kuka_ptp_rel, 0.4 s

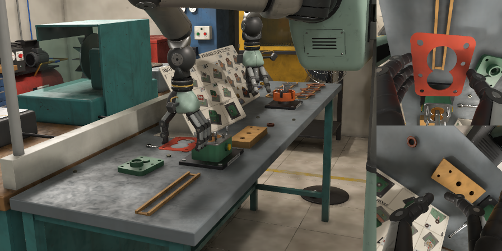R joints 110 74 -119 122 -79 0 7, 405 -380 172, 0 0 -100, -64 77 0, 17, tips 0 -19 145, 23 102 129, 0 16 147, -23 102 130. L joints 99 39 -117 123 -68 -6 -8, 418 175 123, 1 0 -100, 100 1 1, 94, tips 0 59 145, 23 -52 146, 0 -52 146, -23 -52 146. Torso joints 842. Base. Camera -183 1358 511, 43 -87 -25, -90 -44 -4

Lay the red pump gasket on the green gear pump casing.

R: PTP_REL {A1 0.07, A2 0.01, A3 0.04, A4 0.19, A5 -0.09, A6 -0.01, A7 0.18}
R: GRIP(18.0)
L: PTP_REL {A1 1.23, A2 -13.71, A3 5.34, A4 -3.68, A5 -2.56, A6 4.83, A7 10.97}
L: GRIP(78.6)
